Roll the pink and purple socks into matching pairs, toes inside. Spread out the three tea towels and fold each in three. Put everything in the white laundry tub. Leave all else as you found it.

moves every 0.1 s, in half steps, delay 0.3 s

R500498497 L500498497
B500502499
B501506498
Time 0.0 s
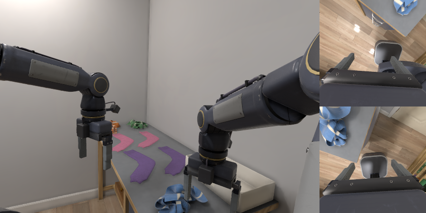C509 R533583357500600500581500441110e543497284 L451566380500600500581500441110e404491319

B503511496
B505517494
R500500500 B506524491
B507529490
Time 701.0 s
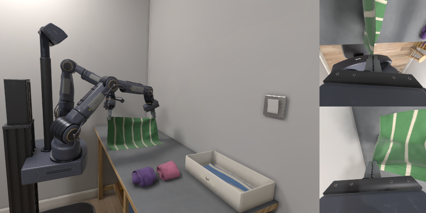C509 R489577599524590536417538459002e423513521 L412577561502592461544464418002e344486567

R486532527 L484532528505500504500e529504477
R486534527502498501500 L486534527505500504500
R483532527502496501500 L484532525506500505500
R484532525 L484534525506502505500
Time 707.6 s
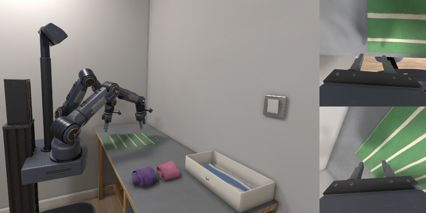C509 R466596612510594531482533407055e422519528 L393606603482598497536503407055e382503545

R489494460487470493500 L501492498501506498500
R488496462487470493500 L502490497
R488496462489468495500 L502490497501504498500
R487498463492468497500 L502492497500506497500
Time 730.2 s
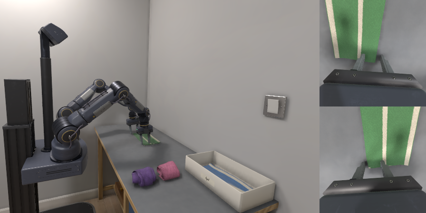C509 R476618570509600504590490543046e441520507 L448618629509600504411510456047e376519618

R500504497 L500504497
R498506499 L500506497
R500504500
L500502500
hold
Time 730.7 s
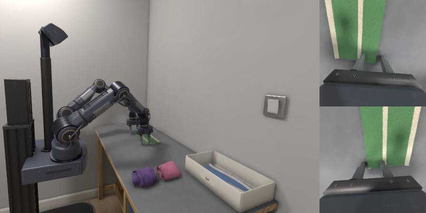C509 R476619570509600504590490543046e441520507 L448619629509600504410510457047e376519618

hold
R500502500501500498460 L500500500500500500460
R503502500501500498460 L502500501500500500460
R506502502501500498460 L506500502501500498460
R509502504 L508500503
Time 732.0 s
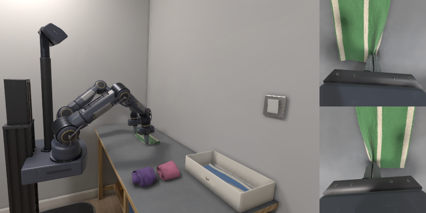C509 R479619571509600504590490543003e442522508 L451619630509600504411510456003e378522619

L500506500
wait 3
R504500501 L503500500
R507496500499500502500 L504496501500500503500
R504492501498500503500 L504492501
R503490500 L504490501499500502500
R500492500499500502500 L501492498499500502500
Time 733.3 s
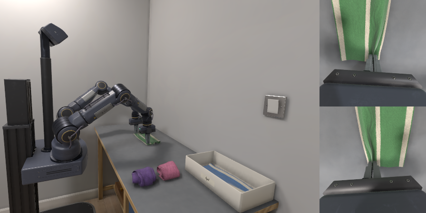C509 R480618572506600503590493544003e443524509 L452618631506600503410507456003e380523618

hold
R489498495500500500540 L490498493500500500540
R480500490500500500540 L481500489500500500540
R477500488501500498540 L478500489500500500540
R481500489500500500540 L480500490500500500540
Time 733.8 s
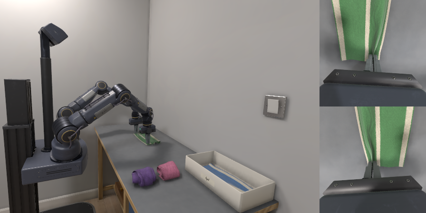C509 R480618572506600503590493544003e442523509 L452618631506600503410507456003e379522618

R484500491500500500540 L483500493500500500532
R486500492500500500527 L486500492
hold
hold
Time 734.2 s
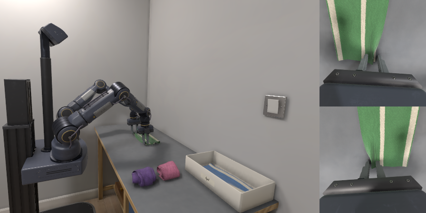C509 R476618570507600503590493544033e441520507 L448618629507600503410507456042e376519618

hold
hold
hold
R499490502500500500497 L500490497500500500496
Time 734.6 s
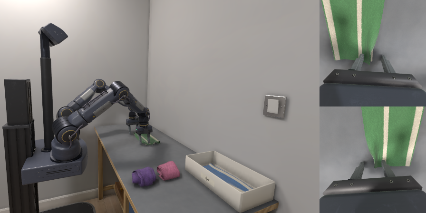C509 R475618569507600503590493544052e441520507 L447618628506600503410507456053e376519618

R499482504 L502482497
R500482510 L509480491501500498500
R500486517 L513486485
R500492527502500501500 L520492480
R497498532 L522498476
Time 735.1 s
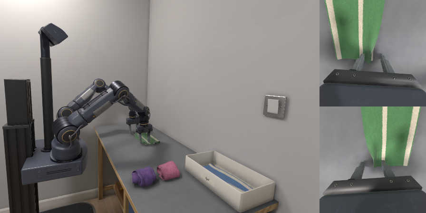C509 R475616571507600503590493544049e440519507 L448616627507600503410507456049e376518617

R496506526 L520504480
R498512516 L511510485
R498518506 L505516494
R499516502 L501518498
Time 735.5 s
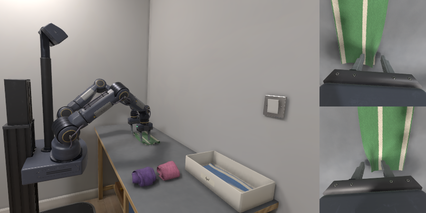C509 R475616577506600503590493544049e440522511 L452616623507600504410508456049e379519615

R498510499 L498512499
hold
hold
hold
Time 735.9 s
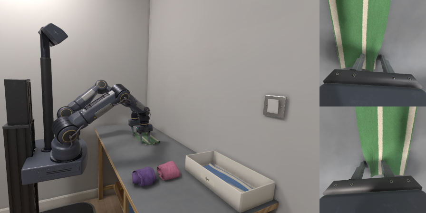C509 R475619578506600503590493544049e441524513 L453619623507600504410508456049e381521615

R498502499 L500500497
R498506499 L500504497
R500508500 L500508500
R501508498 L500508500
L500510500
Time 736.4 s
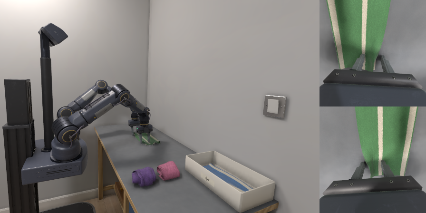C509 R475619578506600503590493544049e441524513 L453619622507600504410508456049e381521615

hold
hold
hold
L500508500
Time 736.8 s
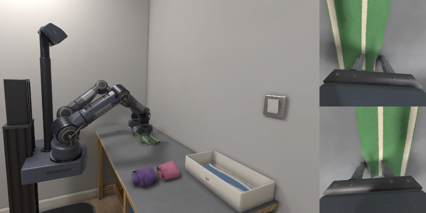C509 R475619578506600503590494544050e441525513 L453619622506600503410507456049e382521616

hold
hold
L500506500
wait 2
R503508500502500497483 L502506501501500498484
R506508502 L505506504
R509508504 L508506503
R512508504 L511506505
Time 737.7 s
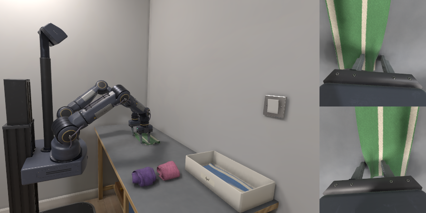C509 R475619578506600503590494544050e441525513 L453619622506600503410506456049e382522616

R514506505 L511506505
hold
L505506504
hold
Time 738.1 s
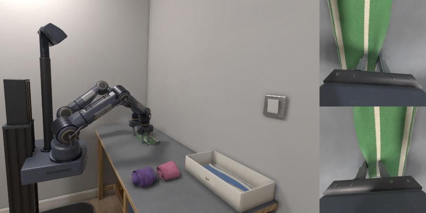C509 R476620579506600503590494543033e441526514 L454620623505600503410506456034e383523616

R504508501
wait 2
R506506502501500498490 L505506504502500497490
R509506501501500496490 L508506506502500497490
R510506503501500496490 L511506505504500495490
R512506504 L513506507
R512506504502500497500 L506504505502500497496
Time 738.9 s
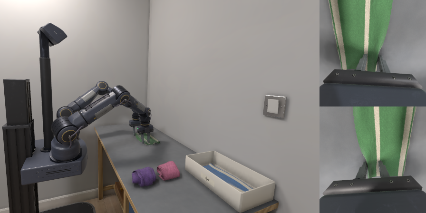C509 R476620579506600503590494543033e441527514 L454620623506600503410506456034e383523616

R501506498501500498497
hold
R498506499500500500500 L503506502
L500506500501500498500
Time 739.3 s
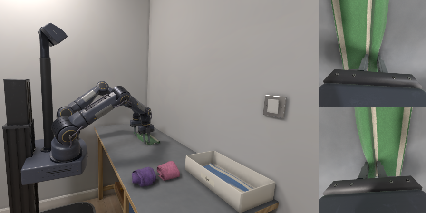C509 R478620580508600504590492544020e442527515 L456620624507600504410508457025e383523616

hold
hold
hold
hold
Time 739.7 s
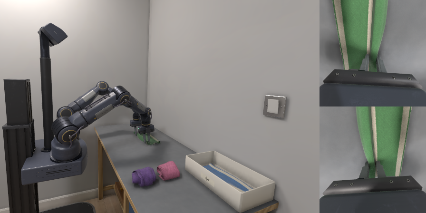C509 R478620580508600504590491543020e442527515 L456620624508600504410509457021e383523616

R501508498500500500490 L502506501501500498490
R504508501501500498490 L505506504502500497490
R508506503502500497490 L509506504502500497490
R509506504 L513506507504500495500
R508506503502500497492 L506506505502500497495
R503506500501500498494 L503506502501500498495
R501506498500500500494 L503506502500500500495
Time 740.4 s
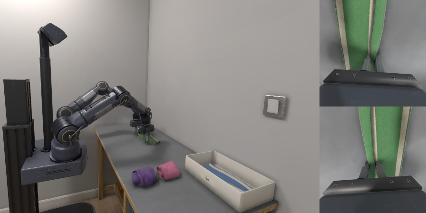C509 R479619580509599505590490543013e442527515 L457620624510599505410511457010e383523615

R501506498500500500494 L500504500500500500500
R501508498500500500495 L500506500
R501506498500500500495
R501506498500500500495
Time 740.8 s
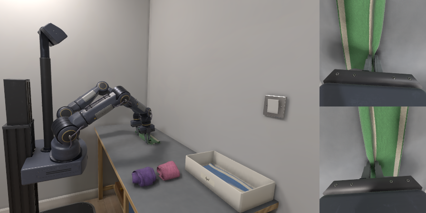C509 R480619581510599505589489543010e442527515 L458620625510599505410511457007e383523616

hold
hold
hold
hold
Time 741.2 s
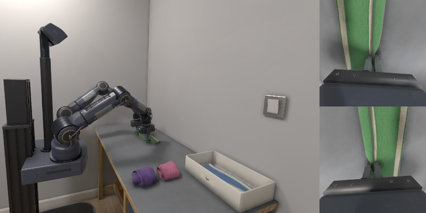C509 R480619581510599505590489543008e442527515 L458620625510599506411512457007e383523616

hold
R503500500 L502498501
R504490501500498497500 L505488504
R509474501 L509472504500498500500
R510458503 L510458503501498498490
R515452506501498498500 L515452503
R518450506 L518450506500498497500
R523450506501500496500 L524450508500498497500
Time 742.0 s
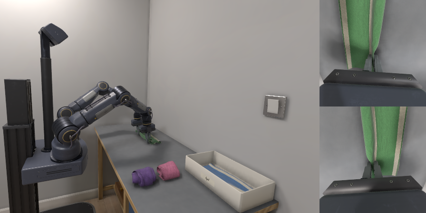C509 R482616581511599505589488544008e441526515 L460616626510599505411512456006e383522615

R527450507 L527450507502500497500
R529452504502500497500 L528450506502500497500
R529452504502500497500 L529450504504500495500
R526452502502500494500 L526454502
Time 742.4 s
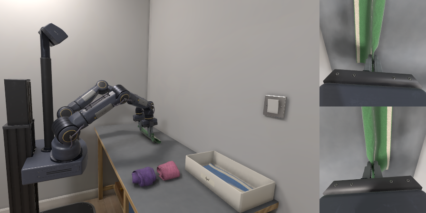C509 R486605583513599506588486544008e440525515 L464605627512599506411514456005e384521613

R523454499502500494500 L523454499502500497500
R522452494504500495500 L522452496502500494500
R520454490502500497500 L520452492502500494500
R519454487502500494500 L521454488504500495500
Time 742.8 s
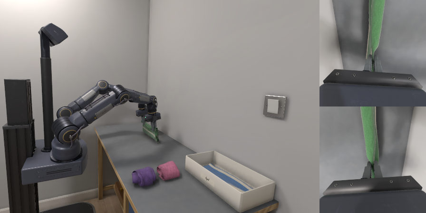C509 R492595584516599507588483544008e440525515 L471595628515599507412516456005e386521611

R522454484502500494500 L521454485504498495500
R524452480502500494500 L522452479504498495500
R522454476502500497500 L522454476504500495500
R523456472502500497500 L523456475504500495500
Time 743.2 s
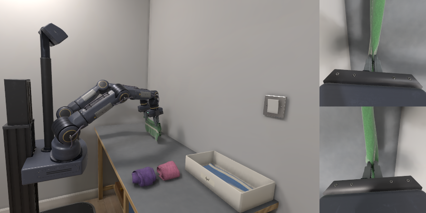C509 R497585582519598509587479544008e439523513 L476585626518598509412521457005e388520607

R524456470502500494500 L523456472502500494500
R521458468502500494500 L519458470502500494500
R517460470 L517462470
R512472477502500497500 L512470477502500497500
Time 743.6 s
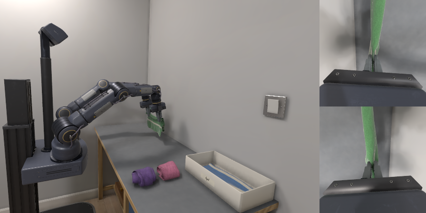C509 R503575577522597511587476544008e439520510 L481575621522597511413525457005e390519602

R509482484 L509482484
R501490491 L503490492
hold
hold
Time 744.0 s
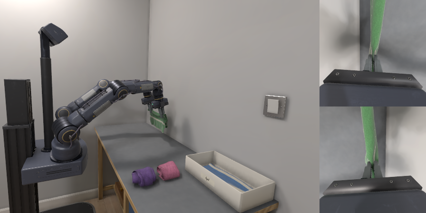C509 R507568572525596512586472543008e439518506 L485568616524596512414527457005e393519599

R498498499
hold
hold
hold
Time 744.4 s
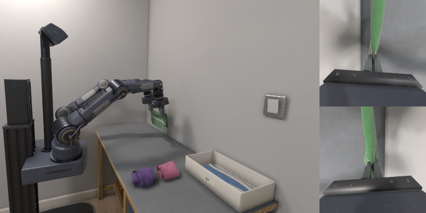C509 R507567571525596512586472543008e439518506 L485567615525596512414527457005e393519598

hold
hold
hold
hold
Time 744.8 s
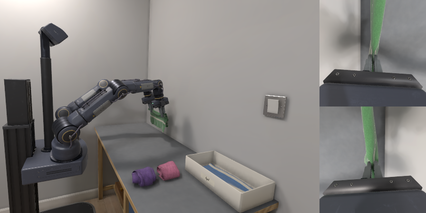C509 R507567571525596512586472543008e439518506 L485567615525596512414527457005e393519598

hold
hold
B500498500
B500493500
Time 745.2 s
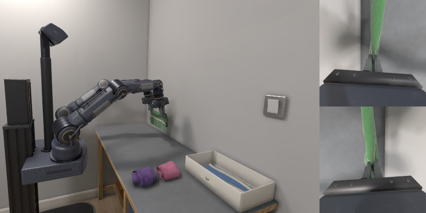C509 R507567571525596512586472543008e439518506 L485567615525596512414527457005e393519598

B500486500
B500479500
B500473500
L498498496 B499466500
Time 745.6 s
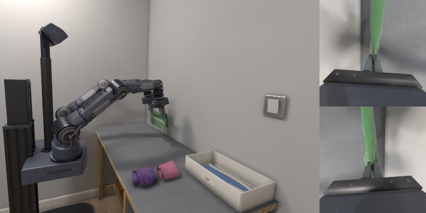C509 R508567570525596512586472543008e440518504 L486567614525596512414527457005e394519596

B499460500
B500455499
B500449499
B499446500
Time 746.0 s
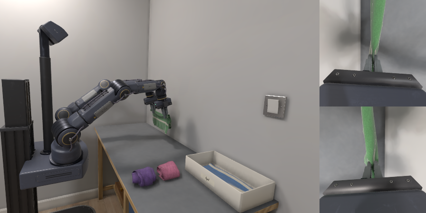C509 R514567556525596512586472543008e447518491 L492567600525596512414527457005e400519583

B499441500
B499436500
B499434499
B499431499
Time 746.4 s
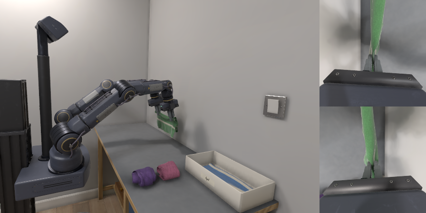C509 R524567538525596512586472543008e457518469 L502567582525596512414527457005e411519562

B500430500
B500428500
B499427499
B499427499
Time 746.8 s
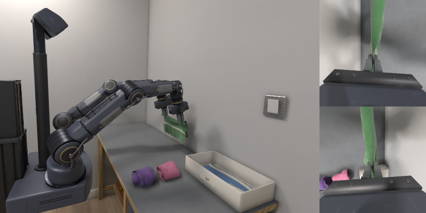C509 R537567511525596512586472543008e471518443 L515567555525596512414527457005e425519535

B499429500
B499431500
B499431500
B499435499
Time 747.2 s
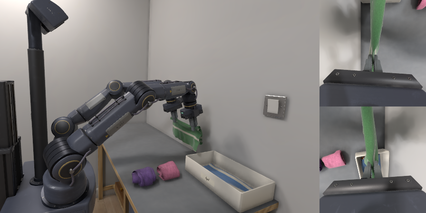C509 R551567482525596512586472543008e485518414 L529567526525596512414527458005e439519506

B499440499
B500444500
B500448500
B500453499
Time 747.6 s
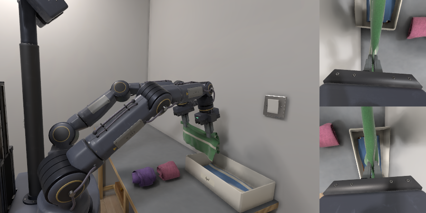C509 R564567455525596512586472543008e497518388 L543567499525596512414527458005e452519480

B499457500
B499464500
B500469500
B500476500
